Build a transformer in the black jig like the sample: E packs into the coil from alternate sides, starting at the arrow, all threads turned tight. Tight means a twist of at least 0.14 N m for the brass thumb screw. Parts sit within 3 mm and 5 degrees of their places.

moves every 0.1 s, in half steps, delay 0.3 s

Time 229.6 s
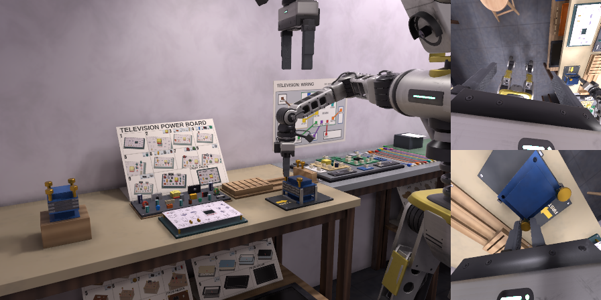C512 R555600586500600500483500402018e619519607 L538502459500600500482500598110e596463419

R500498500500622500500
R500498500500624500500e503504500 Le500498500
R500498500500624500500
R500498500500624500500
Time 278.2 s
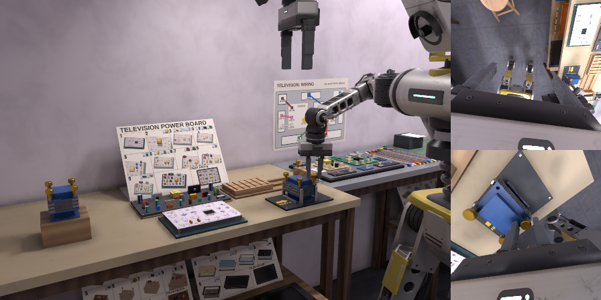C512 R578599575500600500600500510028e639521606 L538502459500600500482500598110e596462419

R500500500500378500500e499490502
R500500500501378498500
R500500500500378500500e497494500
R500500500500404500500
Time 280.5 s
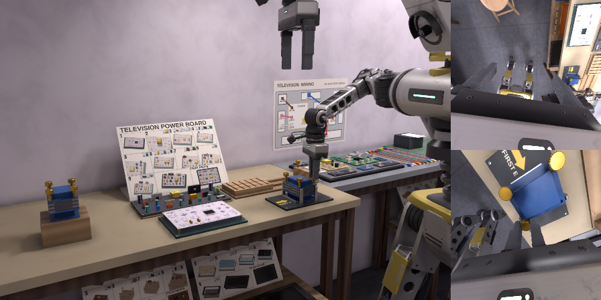C512 R578600575500600500481500598018e637516606 L538502459500600500482500598110e596462419

R498500499500622500500e507514501
R498500499500624500500
R498500499500622500500
R498500499500622500500e506510499 Le500498500
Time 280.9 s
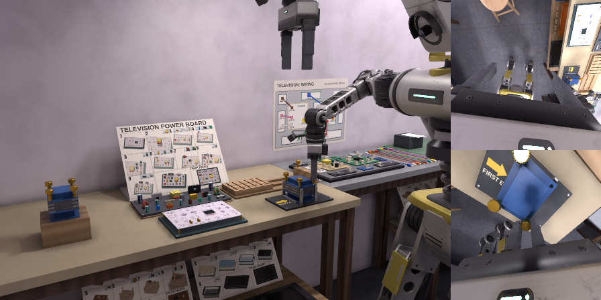C512 R578600575500600500536500593018e637517606 L538502459500600500482500598110e596462419

R498500499500622500500
R498500499500624500500e507516498
R498500499500624500500
R498500499500622500500
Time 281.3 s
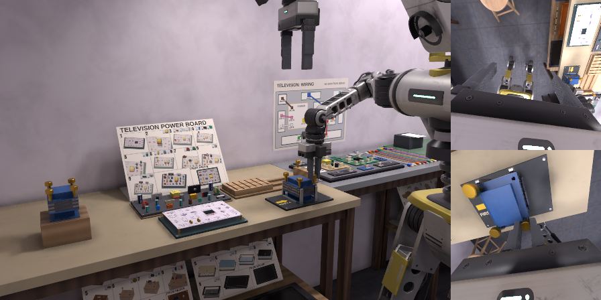C512 R578600575500600500595500531018e638520606 L538502459500600500482500598110e596462419

R498500499500622500500e508512499
R498500499500622500500
R498500499502622501500e507516498
R498500499502622501500
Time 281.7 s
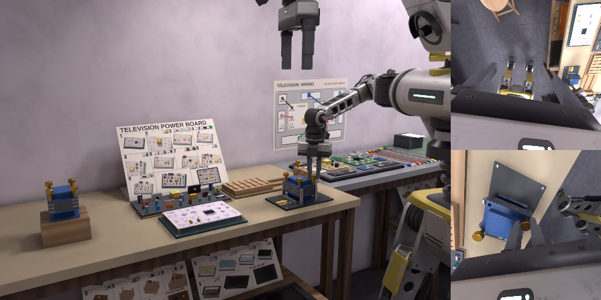C512 R578600575500600500577500436018e640522606 L538502459500600500482500598110e596462419

R498500499500622500500e504514498
R498498499500624500500e505520497
R498498499500624500500
R498498499502622501500e505516497
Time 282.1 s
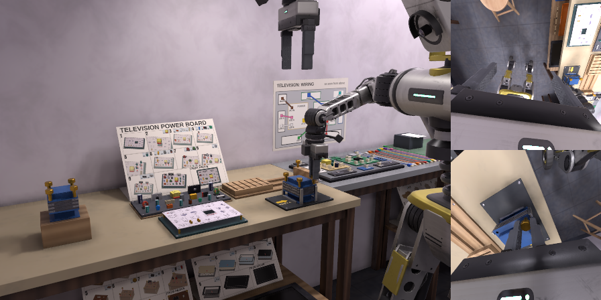C512 R578600575500600500499500400018e641525605 L538502459500600500482500598110e596462419

R498498499502622501500
R498498499500622500500e505516497
R498498499500622500500e508520496
R498498499500622500500
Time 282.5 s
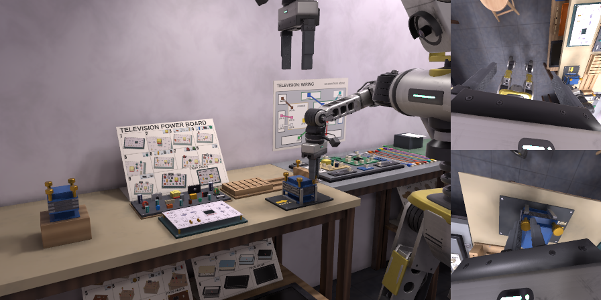C512 R578600575500600500421500438018e642529605 L538502459500600500482500598110e596462419

R498498499500622500500e507522495
R498498499500622500500
R498498499500622500500e508524493
R498498499500596500500
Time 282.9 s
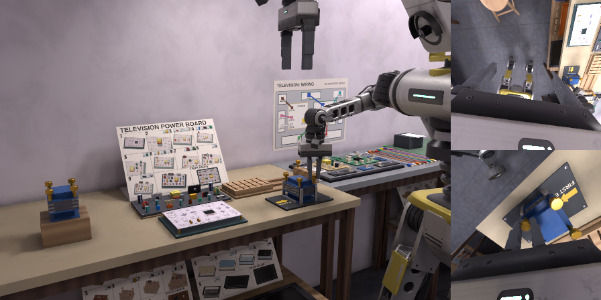C512 R578600575500600500401500511018e643532604 L538502459500600500482500598110e596462419

R498498499500548500500
R498498499500514500500
hold
hold
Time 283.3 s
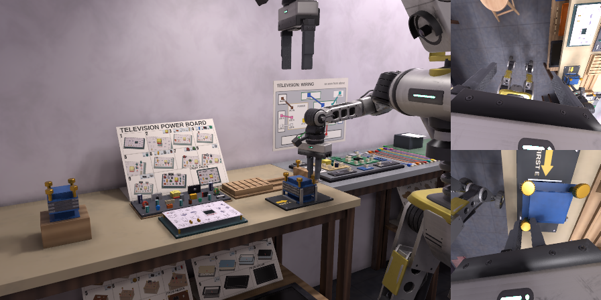C512 R578600575500600500435500576018e644536603 L538502459500600500482500598110e596462419

R498498499500498500510
hold
hold
hold
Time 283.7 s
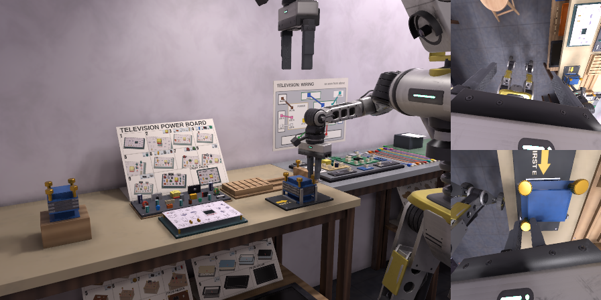C512 R578600575500600500437500578019e644536603 L538502459500600500482500598110e596462419

R502500501500472500500
R502500501500426500500e500490503
R500500500500392500500
R500500500500380500500e498482506
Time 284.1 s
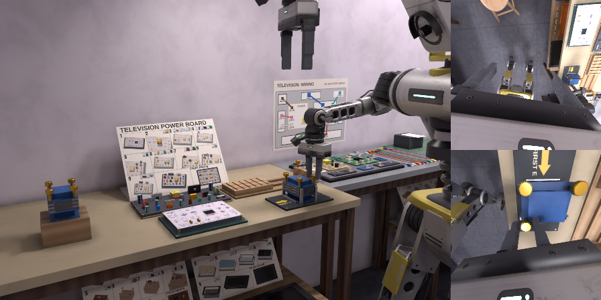C512 R578600575500600500435500576028e644536603 L538502459500600500482500598110e596462419

R500502500500378500500
R500500500500378500500e498480506
R500500500500376500500
R500500500500376500500e499484504
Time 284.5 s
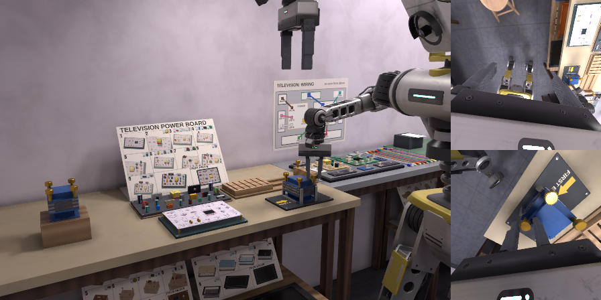C512 R578600575500600500400500510028e643533604 L538502459500600500482500598110e596462419

R500500500500378500500
R500500500500378500500e495484503
R500500500500378500500
R500500500500378500500e496488502
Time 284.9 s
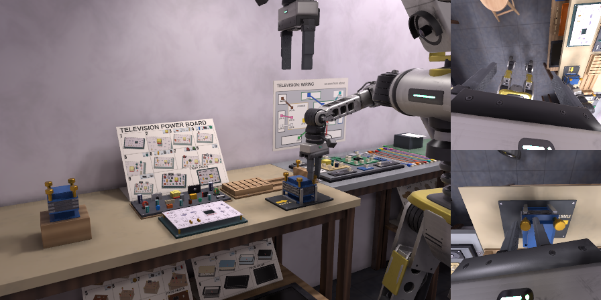C512 R578600575500600500430500428028e642528605 L538502459500600500482500598110e596462419

R500500500500378500500
R500500500500378500500e496488502
R500500500500378500500
R500500500500378500500e494490501
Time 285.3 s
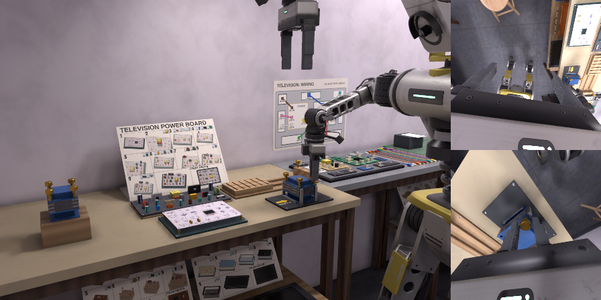C512 R578600575500600500512500401028e640525605 L538502459500600500482500598110e596462419

R500500500500376500500
R500500500500376500500e494490501
R500500500500378500500
R500500500500378500500e495492503
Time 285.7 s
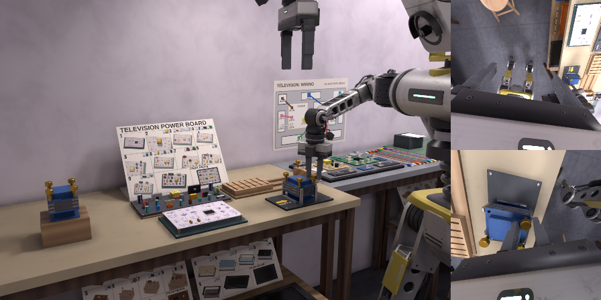C512 R578600575500600500585500447028e639522606 L538502459500600500482500598110e596462419

R500500500500378500500
R500500500500378500500e493496499
R500500500501378498500
R500500500501378498500e496496502
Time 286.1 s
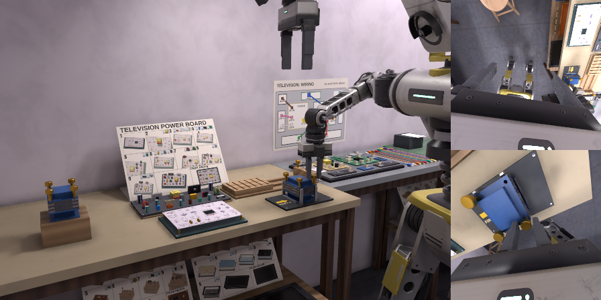C512 R578600575499600500590500543028e638519606 L538502459500600500482500598110e596462419

R500502500500376500500
R500500500500376500500
R500500500500404500500
R500500500500452500500e500500500
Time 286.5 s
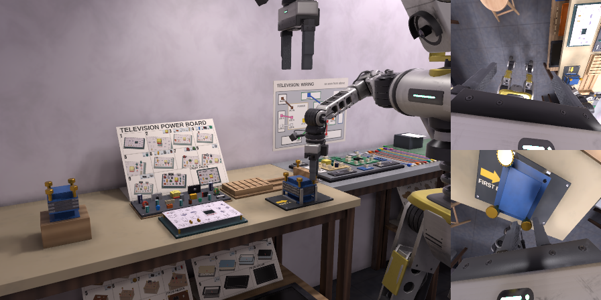C512 R578600575500600500534500594028e637518606 L538502459500600500482500598110e596462419

hold
hold
hold
hold
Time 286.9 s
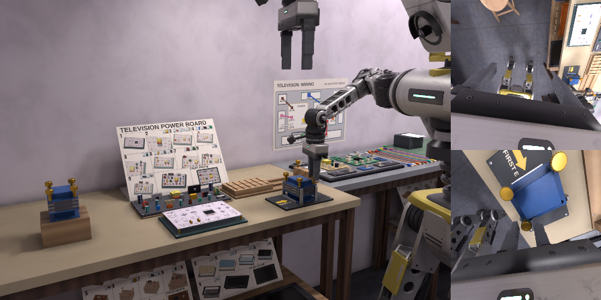C512 R578600575500600500479500598028e637517606 L538502459500600500482500598110e596462419

R500500500500500500482
hold
hold
hold
R500500500500508500500
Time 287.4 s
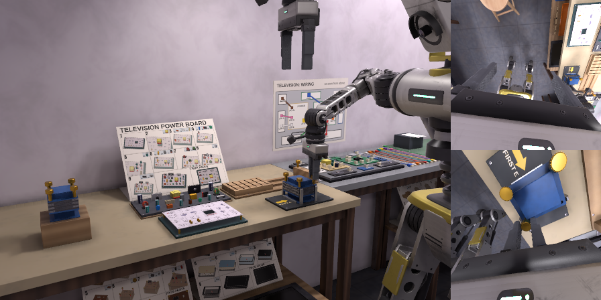C512 R578600575500600500479500598018e637517606 L538502459500600500482500598110e596462419

R500500500500550500500
R501500498500594500500e503508500
R501500498500618500500
R501500498500622500500e507510501
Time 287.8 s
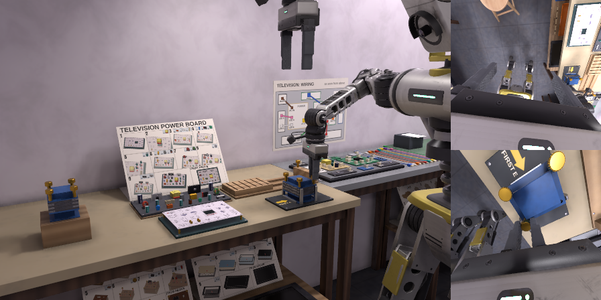C512 R578600575500600500485500599018e637517606 L538502459500600500482500598110e596462419

R501500498500622500500
R500500497500622500500e507512501
R500500497499622502500
R500500497499622502500e507514498 Le500500503
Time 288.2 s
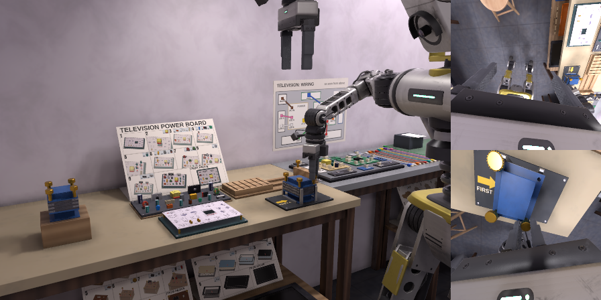C512 R578600575500600501564500577018e637518606 L538502459500600500482500598110e596462419

R500500497499622502500
R500500497500624500500e504512498
R498498499500624500500
R498498499499622502500e505514497
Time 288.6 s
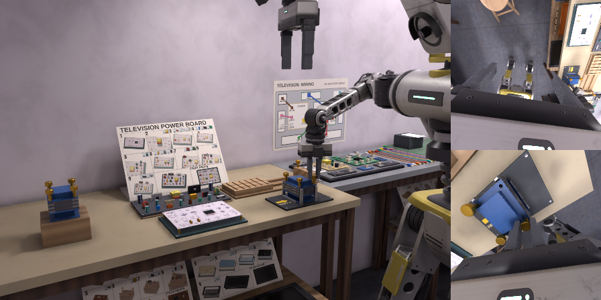C512 R578600575500600500599500487018e639521606 L538502459500600500482500598110e596463419

R498498499499622502500
R498498499499622502500e511518496
R498498499500622500500
R498498499500622500500e503516497
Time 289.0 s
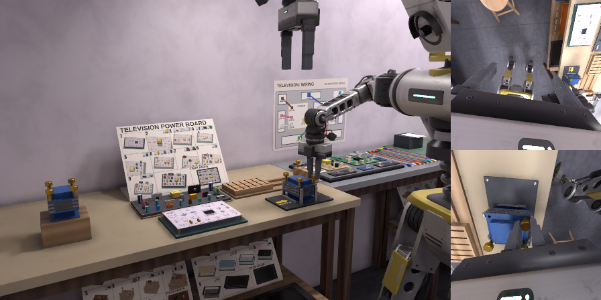C512 R578600575500600500561500421018e639523606 L538502459500600500482500598110e596462419

R498498499500622500500
R498498499502624501500e508520496
R498498499502624501500
R498498499500622500500e505518497
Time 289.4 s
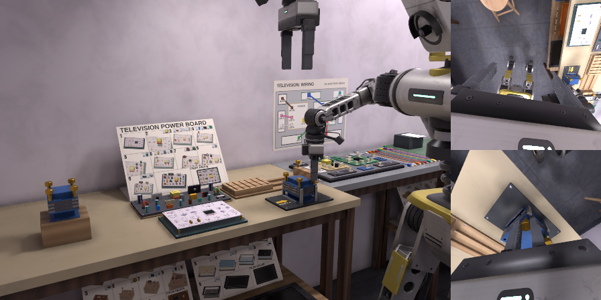C512 R578600575500600500477500403018e641526605 L538502459500600500482500598110e596462419

R498498499500622500500
R498498499500622500500e507522495
R498498499500622500500
R498498499500622500500e509522495
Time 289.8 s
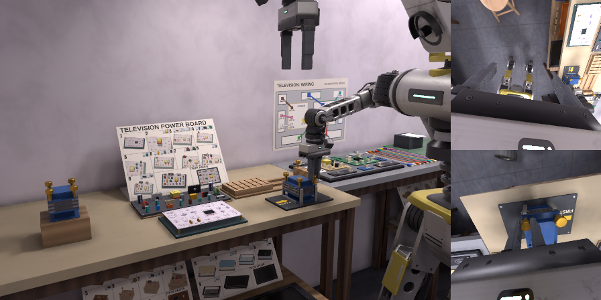C512 R578600575500600500410500457018e642529605 L538502459500600500482500598110e596462419

R500498500500622500500
R500498500500614500500e506524492
R500498500500574500500
hold
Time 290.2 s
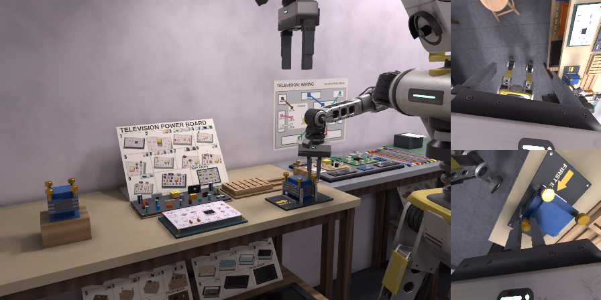C512 R578600575500600500410500543018e643533604 L538502459500600500482500598110e596462419

hold
R500498500500500500500
R500498500500500500510
hold
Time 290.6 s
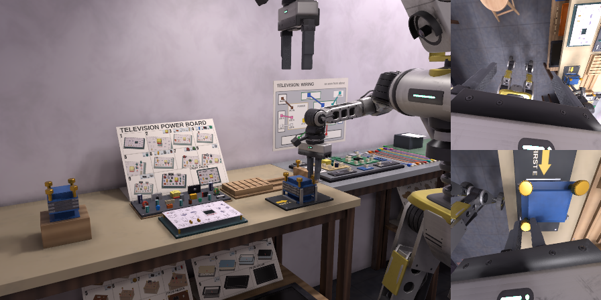C512 R578600575500600500436500577018e644536603 L538502459500600500482500598110e596462419

hold
hold
R500500500500492500500
R500500500500452500500
R500500500500406500500e496484505
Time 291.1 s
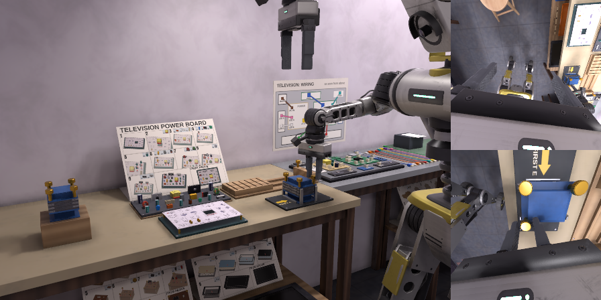C512 R578600575500600500436500577028e644536603 L538502459500600500482500598110e596462419

R500500500500382500500
R500500500500378500500e495480506
R500500500500378500500
R498500499500378500500e493484505
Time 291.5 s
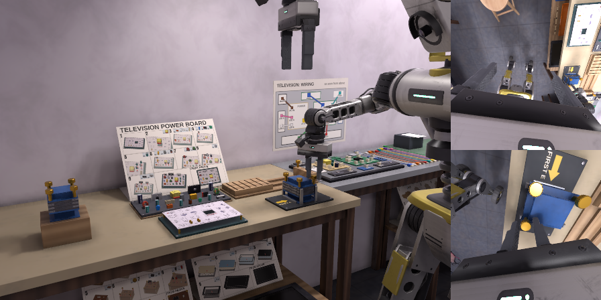C512 R578600575500600500414500551028e644534603 L538502459500600500482500598110e596462419

R500500500500378500500
R500500500500378500500e499484504
R500500500500378500500
R500500500500378500500e495484503
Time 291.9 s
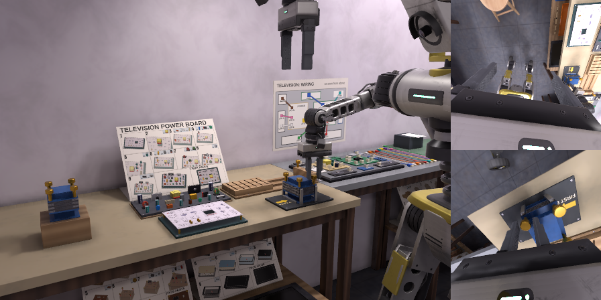C512 R578600575500600500406500466028e642530604 L538502459500600500482500598110e596462419

R502502501500378500500e494490501
R500500500500378500500
R500500500500378500500e493486502
R500500500500378500500
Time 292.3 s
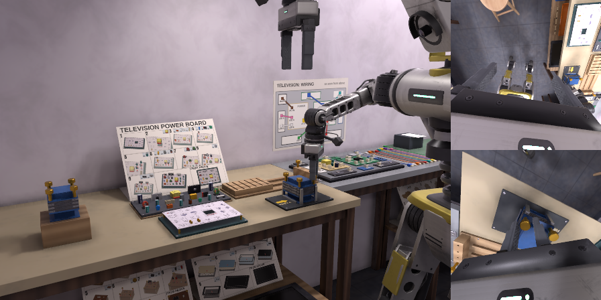C512 R578600575500600500468500405028e641526605 L538502459500600500482500598110e596462419

R500500500500378500500e494490501
R500500500500378500500
R500500500500378500500e494490501
R500500500500378500500
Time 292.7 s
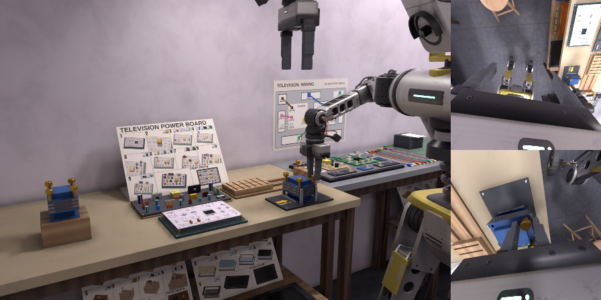C512 R578600575500600500562500422028e639523606 L538502459500600500482500598110e596462419

R500500500500378500500e494490501
R500500500498378499500
R500500500500378500500e499494502
R500500500500376500500
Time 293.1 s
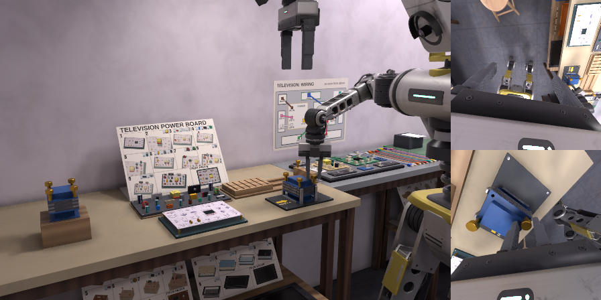C512 R578600575500600500599500488028e639520606 L538502459500600500482500598110e596462419

R500500500500376500500e494492501
R500500500500378500500
R500500500500378500500e497494500
R500500500500386500500
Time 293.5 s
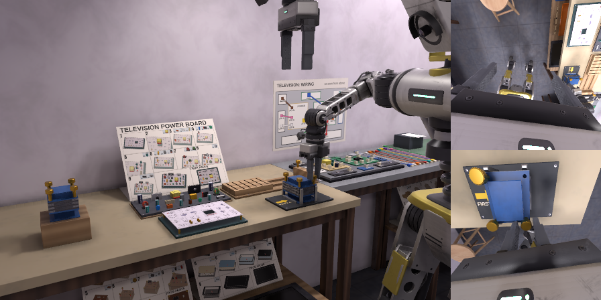C512 R578600575500600500572500570028e638518606 L538502459500600500482500598110e596462419

R500500500500428500500
R500500500500472500500
R500500500
hold
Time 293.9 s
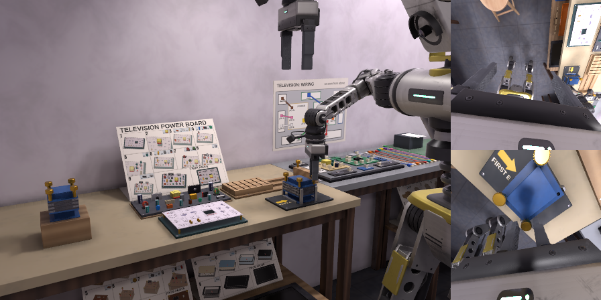C512 R578600575500600500493500600028e637517606 L538502458500600500482500598110e596462419

R500500500500502500482
hold
hold
hold
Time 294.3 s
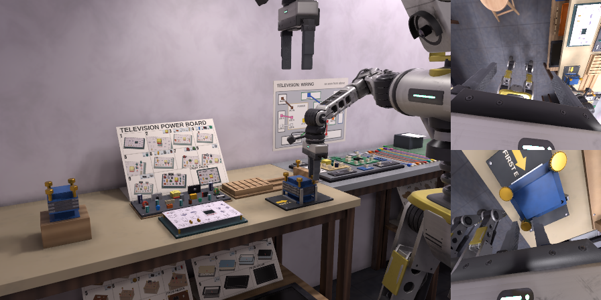C512 R578600575500600500480500598028e636516606 L538502459500600500482500598110e596462419

hold
hold
R500500500500506500500
R500500500500544500500
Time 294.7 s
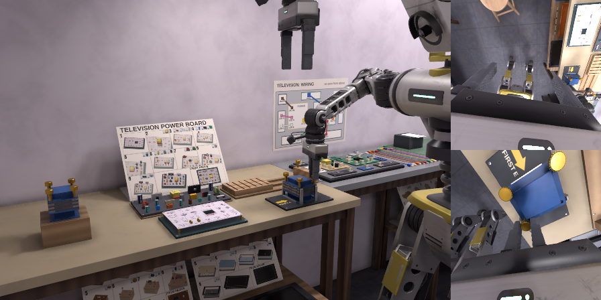C512 R578600575500600500481500598018e636516606 L538502459500600500482500598110e596462419

R500500500500584500500e501512498
R501500498500606500500
R501500498500610500500
R501500498500610500500e501512498
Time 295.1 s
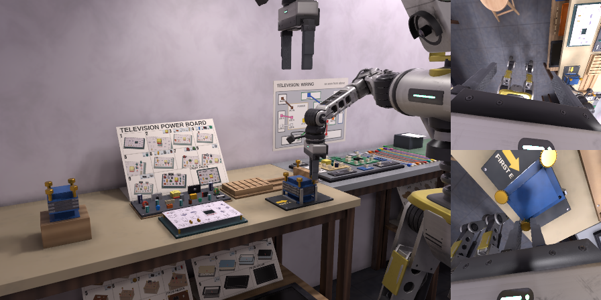C512 R578600575500600500502500600018e636516606 L538502459500600500482500598110e596462419

R501500498500608500500
R500500497500608500500
R500500497500610500500e502510501
R500500497500610500500
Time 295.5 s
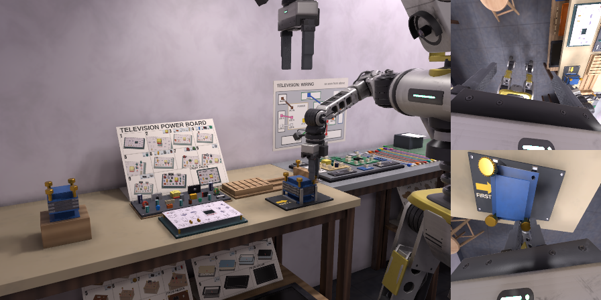C512 R578600575500600500579500561018e638519606 L538502459500600500482500598110e596462419

R498500499500610500500e505516497
R498500499500610500500
R500500500499606502500
R500500500499580502500e505508497
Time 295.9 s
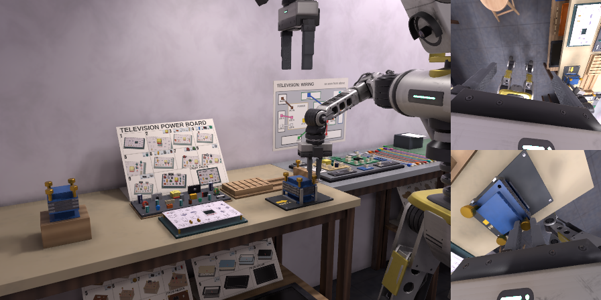C512 R578600575500600500600500496018e638520606 L538502459500600500482500598110e596463419

R500500500500554500500
R500500500500492500500
hold
hold
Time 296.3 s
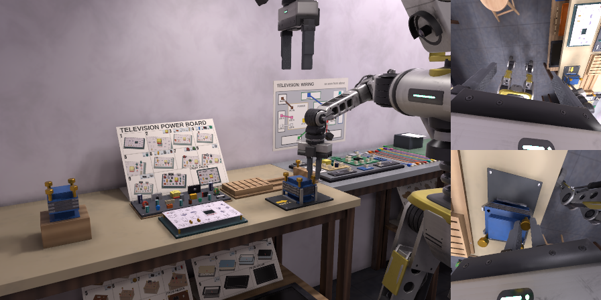C512 R578600575500600500577500436018e639522606 L538502459500600500482500598110e596462419

hold
hold
R500500500500540500500
R500500500500580500500e504510498
R500500500500600500500
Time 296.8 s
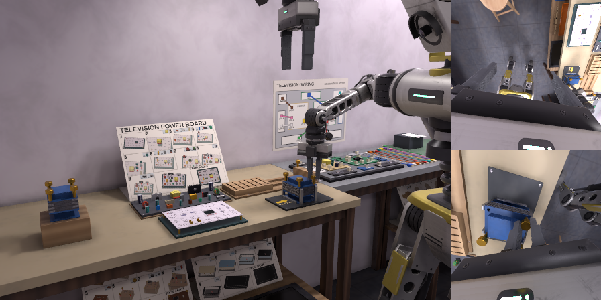C512 R578600575500600500582500442018e639522606 L538502459500600500482500598110e596462419

R500500500500602500500
R500500500500602500500e507514498
R503500500500602500500
R501500498500602500500
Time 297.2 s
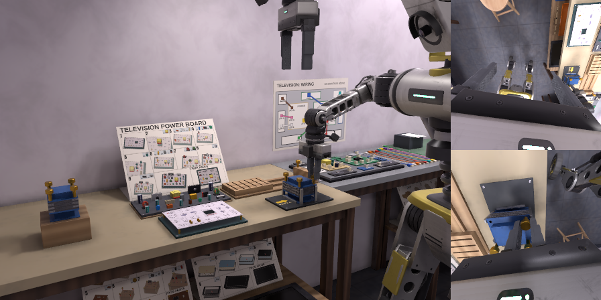C512 R578600575500600500548500412018e640523606 L538502459500600500482500598110e596462419

R500500500498602499500e504512498
R498500499498602499500
R500500500500604500500e505516497
R500500500500602500500
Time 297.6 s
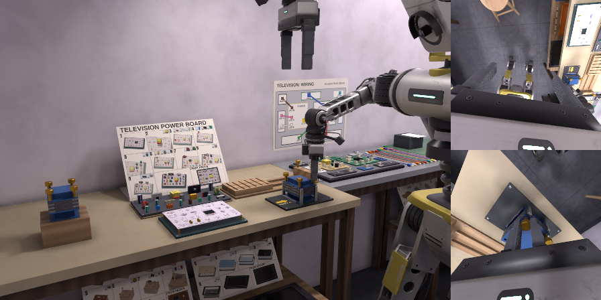C512 R578600575500600500477500403018e641525605 L538502459500600500482500598110e596462419

R500500500500594500500e505514497
R500500500500562500500
hold
hold
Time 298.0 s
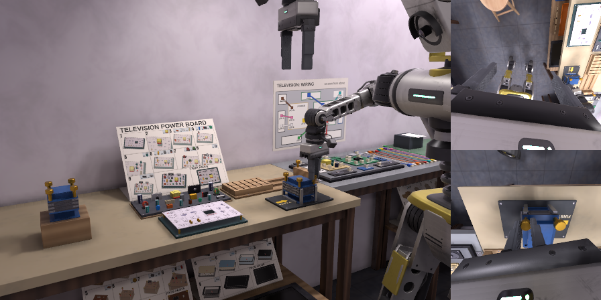C512 R578600575500600500418500443018e642528605 L538502459500600500482500598110e596462419

hold
R498500499500502500517
hold
R500500500500500500500
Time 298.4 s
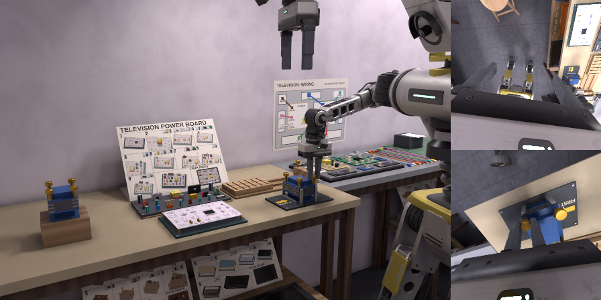C512 R578600575500600500406500467018e642529605 L538502459500600500482500598110e596462419

hold
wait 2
R500474500
R501450506500492500500
R501448534500460500500e525502492
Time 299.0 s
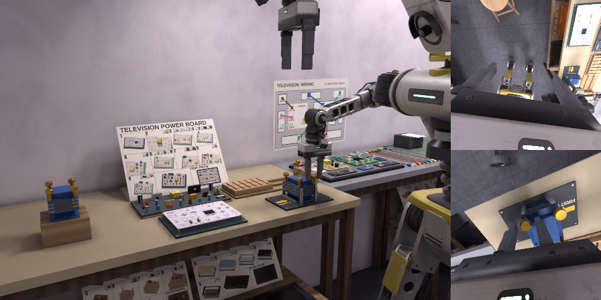C512 R578600575500600500406500467035e642529605 L538502459500600500482500598110e596462419

R503462564500424500500e532500490
R504480581500404500500e529494490
R505494583500398500500e522494492
R503500585500398500500e514492496
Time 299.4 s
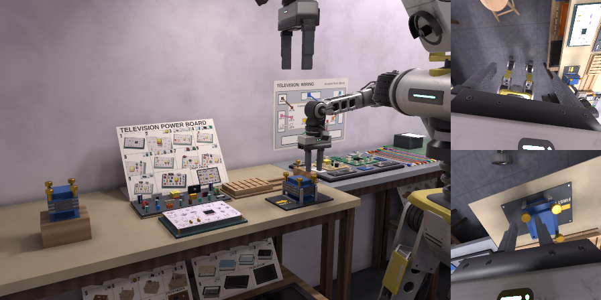C512 R578591579500600500414500450035e647529603 L538502458500600500482500598110e596462419

R503500585500396500500e507492498
R505500586502396501500e503488500
R505500586502396501500e496492502
R503500585502396501500e492494504
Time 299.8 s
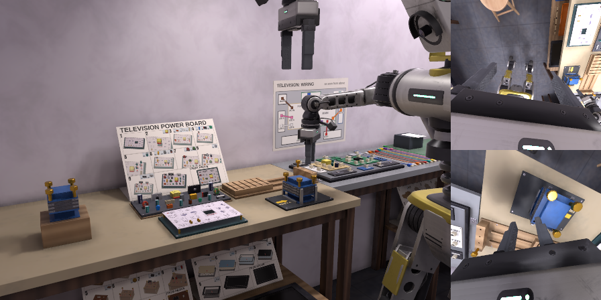C512 R579590597500600499469499405035e650527602 L538502459500600500482500598110e596462419

R502500584500396500500e488494506
R503500585503396500500e481494508
R503500585502396501500e478498508
R503500585500396500500e475500508
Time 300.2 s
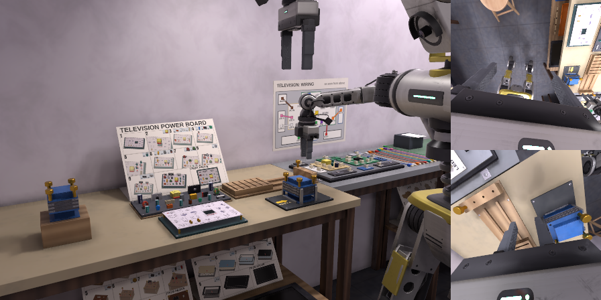C512 R579590613500600499534499406035e650526602 L538502459500600500482500598110e596462419

R503502585500396500500e468496510
R503504585502396501500e466496511
R505504583502398501500e460498511
R504512575503406500500e458502510
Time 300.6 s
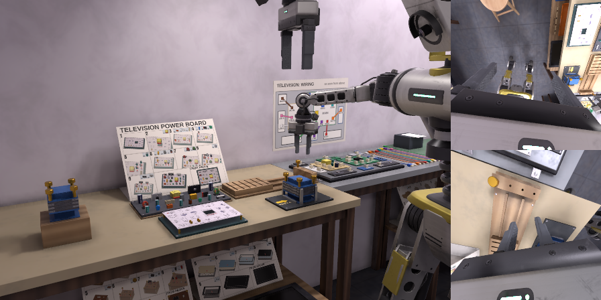C512 R579590634500600499593500463035e643525605 L538502459500600500482500598110e596462419

R503522564503420500500
R501534540501450498500
R500540516500480500500
R500528503
